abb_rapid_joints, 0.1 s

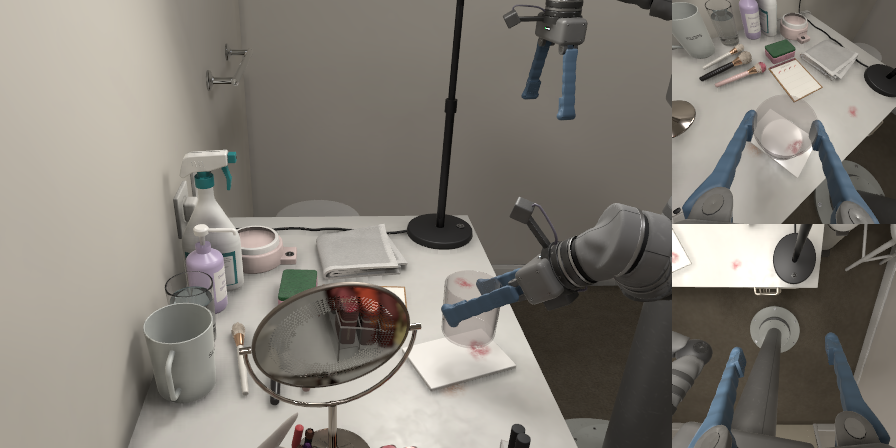R joints 103 19 -87 122 -110 108 -138, 340 0 303, 0 0 -100, 45 -89 0, 124. L joints 14 -2 58 122 158 150 53, 433 440 122, 69 -30 -66, -44 -90 -5, 83. Camera 431 1202 637, 24 -85 -47, -96 -27 0
T_ROB_R: MoveAbsJ [103.1,19.0,-87.3,122.0,-110.5,108.4,-138.2], vmax, fine, tool0;
T_ROB_R: g_MoveTo 124.0;
T_ROB_L: MoveAbsJ [13.5,-1.8,58.3,121.9,157.7,149.9,53.2], vmax, fine, tool0;
T_ROB_L: g_MoveTo 83.0;

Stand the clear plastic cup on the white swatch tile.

T_ROB_L: MoveAbsJ [13.7,-2.6,58.6,121.4,157.6,149.0,52.9], vmax, fine, tool0;
T_ROB_L: g_MoveTo 66.1;
